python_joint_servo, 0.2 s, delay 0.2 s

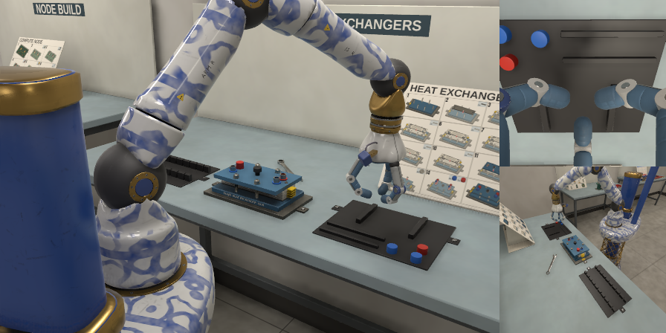R joints 40 33 -16 91 11 57 -97, 371 -392 92, 0 0 -100, 79 61 0, 26, tips 0 -22 132, 18 10 132, -18 11 132. Torso joints 505. Base. Camera -546 -354 496, 91 24 -35, 25 -97 -1
arm.servo_j([0.696, 0.575, -0.285, 1.594, 0.186, 0.998, -1.697])
arm.gripper.move(0.026)
arm.move_thumb(0.000, -0.022, 0.132)
arm.move_index(0.018, 0.010, 0.132)
arm.move_middle(-0.018, 0.011, 0.132)
torso.move(0.505)
base.move(0.000, 0.000, 0.000)

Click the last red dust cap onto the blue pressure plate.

arm.servo_j([0.868, 0.719, -0.276, 1.422, 0.211, 1.022, -1.844])
arm.gripper.move(0.027)
arm.move_middle(-0.019, 0.011, 0.132)
